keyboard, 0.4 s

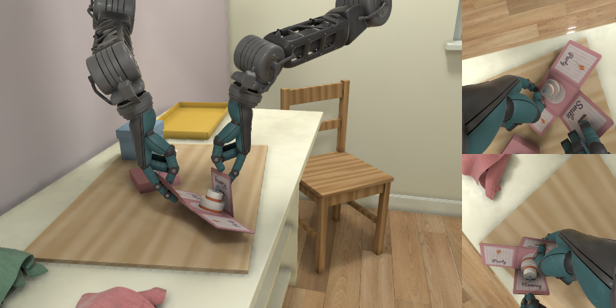R -91 314 710, 86 51 7, -51 86 -4, 0, tips 33 78 94, 30 112 120, 5 40 63, -10 38 59. L -67 316 754, -86 50 -8, -50 -87 -5, 0, tips 33 -76 97, 28 -116 119, 5 -40 64, -10 -38 58. Base. Camera 448, -1 38 93, 100 4 0

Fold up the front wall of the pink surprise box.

R> d4 f3 w3 middle 1 0 1 L> a5 f4 s2 index 0 1 0
